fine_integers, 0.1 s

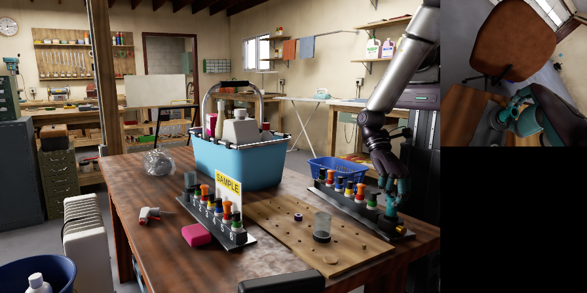R 406 187 98, 2 0 -100, 37 93 1, 21, tips 15 28 125, 24 64 125, 7 65 126, -10 42 56, -22 42 50. Base. Camera 1165 652 435, -44 -87 -22, -89 45 -3
40644,18658,9782,5959,30669,80,2120,1532,2833,12454,2421,6421,12543,652,6484,12587,-1016,4177,5580,-2204,4201,5043,0,0,0

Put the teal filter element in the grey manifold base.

40654,18636,10008,5962,30672,75,3768,1532,1833,12454,2421,7521,12543,652,7584,12487,-1016,4077,5780,-2141,4118,5089,-6,0,0
